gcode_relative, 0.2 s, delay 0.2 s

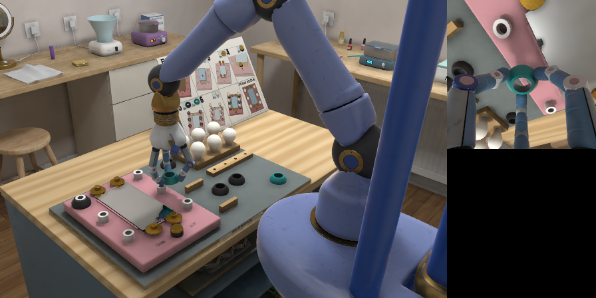R 476 119 99, -1 -1 -100, 86 51 -1, 39, tips 0 -27 146, 24 14 146, -24 14 146. Base. Camera -315 753 696, 61 -64 -46, -72 -69 1

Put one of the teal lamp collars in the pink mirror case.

G91 G1 X7.1 Y46.6 Z-0.8 A0.0 B0.0 C0.0 S24.3
